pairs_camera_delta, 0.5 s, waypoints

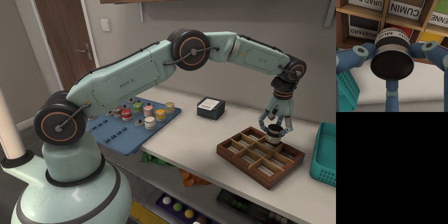R 413 66 802, 12 82 56, -31 -50 80, 46, tips 0 -30 146, 26 16 145, -28 16 146. Base. Camera 605, -6 -87 -49

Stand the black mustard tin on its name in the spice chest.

position x=+43 y=+34 z=-24 rotation rx=+0.0 ry=+0.4 rz=+0.3 grip=-15 thumb thumb_x=+0 thumb_y=+28 thumb_z=-13 index index_x=-33 index_y=-20 index_z=-20 middle middle_x=+34 middle_y=-22 middle_z=-22
